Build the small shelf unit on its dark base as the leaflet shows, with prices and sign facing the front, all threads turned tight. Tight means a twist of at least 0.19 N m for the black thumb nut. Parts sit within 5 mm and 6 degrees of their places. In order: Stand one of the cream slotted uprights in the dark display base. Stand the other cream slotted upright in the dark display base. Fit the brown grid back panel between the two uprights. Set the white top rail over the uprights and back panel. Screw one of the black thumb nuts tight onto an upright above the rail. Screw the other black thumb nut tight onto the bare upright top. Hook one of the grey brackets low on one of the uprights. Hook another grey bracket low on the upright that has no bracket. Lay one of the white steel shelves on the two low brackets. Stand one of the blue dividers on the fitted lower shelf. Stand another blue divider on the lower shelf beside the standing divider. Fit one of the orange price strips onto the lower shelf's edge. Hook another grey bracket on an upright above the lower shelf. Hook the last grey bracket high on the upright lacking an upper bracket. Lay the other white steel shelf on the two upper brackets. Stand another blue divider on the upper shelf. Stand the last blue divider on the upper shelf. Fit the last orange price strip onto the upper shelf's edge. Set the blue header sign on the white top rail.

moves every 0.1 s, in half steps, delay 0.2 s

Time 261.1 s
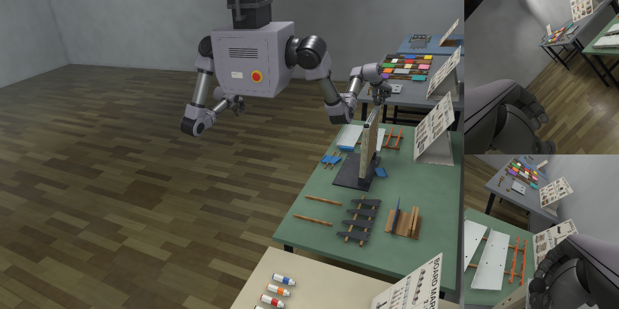C529 R672689691500600501585500553017t514530624i522563625m505562624r489540560l473538555e604666616 L490700728504596527442524422025t515473624i522433625m505434625r489460566l473462559e438666624

R500500500498600500500t503516495r500501498l500501498
R500500500498600500500
R500500500498600500500
R500500502498602502500t503515496m500495498r500501499l500501499
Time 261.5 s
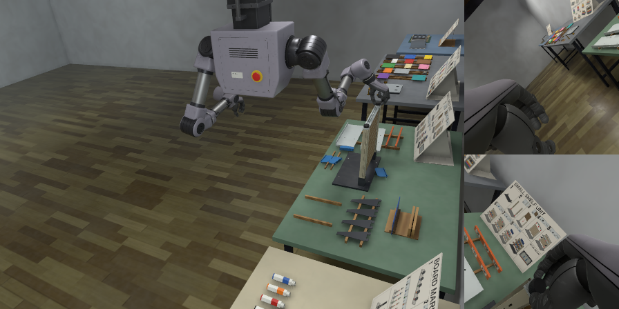C529 R672689691500600501599501484017t515530624i522563625m505562624r488541557l473539552e597663632 L490700728504596527442524422025t515473624i522433625m505434625r489460566l473462559e438666624

R500498502498602502500
R500498500498592500500t502510498i500495499m500496499
R500498498498556500500t501502500i500499500m500499500r500499500l500499500
R500498498498524502500t500499500i500501500m500500499r500499501l500499501
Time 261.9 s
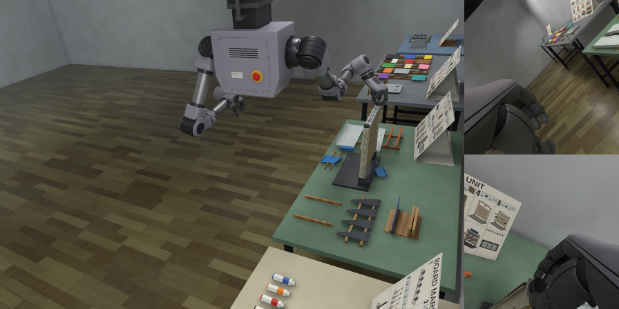C529 R672689691500600501563501422017t515530624i522563625m505562624r488543556l472540551e601650648 L490700728504596527442524422025t515473624i522433625m505434625r489460566l473462559e438666624

Rm500501500
Rt500500499i500501500m500501500
Rt500500499i500501500m500501500
Rt500497500i500504500m500504500
